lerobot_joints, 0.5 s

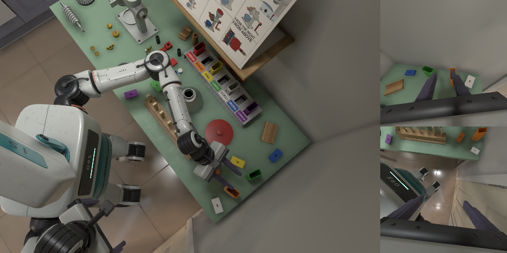R joints -10 142 64 107 154 -103 21, 250 -170 328, 0 0 -100, 64 -77 0, 128. L joints 93 24 -84 93 60 -60 46, 633 -21 137, 65 -37 -66, -50 -86 -1, 46. Torso joints 290. Camera 474 -51 1063, -1 23 -97, 100 6 0
{"right_j1.pos": -10.2, "right_j2.pos": 141.6, "right_j3.pos": 63.8, "right_j4.pos": 107.2, "right_j5.pos": 154.0, "right_j6.pos": -102.7, "right_j7.pos": 21.4, "right_grip.pos": 100, "left_j1.pos": 92.8, "left_j2.pos": 23.6, "left_j3.pos": -84.1, "left_j4.pos": 92.7, "left_j5.pos": 59.6, "left_j6.pos": -60.3, "left_j7.pos": 46.1, "left_grip.pos": 36, "t1.pos": 289.9}

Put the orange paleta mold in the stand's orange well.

{"right_j1.pos": -10.2, "right_j2.pos": 141.6, "right_j3.pos": 63.8, "right_j4.pos": 107.2, "right_j5.pos": 154.0, "right_j6.pos": -102.7, "right_j7.pos": 21.4, "right_grip.pos": 100, "left_j1.pos": 91.4, "left_j2.pos": 17.5, "left_j3.pos": -84.1, "left_j4.pos": 85.1, "left_j5.pos": 60.7, "left_j6.pos": -55.0, "left_j7.pos": 40.0, "left_grip.pos": 36, "t1.pos": 289.6}
